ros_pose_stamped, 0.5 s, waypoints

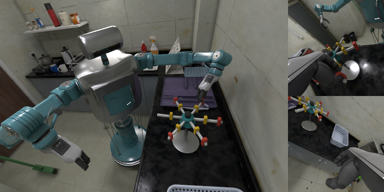R 489 -309 312, -24 -9 -97, 84 47 -26, 52, tips 15 14 124, 21 80 125, 4 80 125. L 532 337 254, 0 -4 -100, -18 98 -4, 9, tips 14 -35 124, 24 -58 125, 7 -59 125. Base. Camera 857 -183 766, -69 36 -62, 55 82 -14
right_pose: {position: {x: 0.4891, y: -0.3091, z: 0.3125}, orientation: {x: -0.503, y: -0.854, z: 0.102, w: 0.083}}
right_gripper: {position: 0.0518}
right_thumb: {thumb_x: 0.0150, thumb_y: 0.0135, thumb_z: 0.1241}
right_index: {index_x: 0.0211, index_y: 0.0802, index_z: 0.1253}
right_middle: {middle_x: 0.0041, middle_y: 0.0804, middle_z: 0.1249}
left_pose: {position: {x: 0.5324, y: 0.3373, z: 0.2537}, orientation: {x: -0.089, y: 0.996, z: -0.018, w: 0.000}}
left_gripper: {position: 0.0089}
left_thumb: {thumb_x: 0.0144, thumb_y: -0.0346, thumb_z: 0.1238}
left_index: {index_x: 0.0238, index_y: -0.0582, index_z: 0.1250}
left_middle: {middle_x: 0.0069, middle_y: -0.0587, middle_z: 0.1245}
base: {forward: 0.0000, left: 0.0000, turn_left: 0.000}

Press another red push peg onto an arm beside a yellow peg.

right_pose: {position: {x: 0.4894, y: -0.3090, z: 0.3124}, orientation: {x: -0.503, y: -0.854, z: 0.103, w: 0.083}}
right_gripper: {position: 0.0519}
right_thumb: {thumb_x: 0.0148, thumb_y: 0.0137, thumb_z: 0.1240}
right_index: {index_x: 0.0211, index_y: 0.0799, index_z: 0.1250}
right_middle: {middle_x: 0.0041, middle_y: 0.0805, middle_z: 0.1248}
left_pose: {position: {x: 0.5324, y: 0.3377, z: 0.2385}, orientation: {x: -0.089, y: 0.996, z: -0.018, w: 0.000}}
left_gripper: {position: 0.0000}
left_thumb: {thumb_x: 0.0160, thumb_y: -0.0488, thumb_z: 0.1191}
left_index: {index_x: 0.0226, index_y: -0.0519, index_z: 0.1231}
left_middle: {middle_x: 0.0062, middle_y: -0.0511, middle_z: 0.1210}
base: {forward: 0.0002, left: -0.0001, turn_left: 0.000}
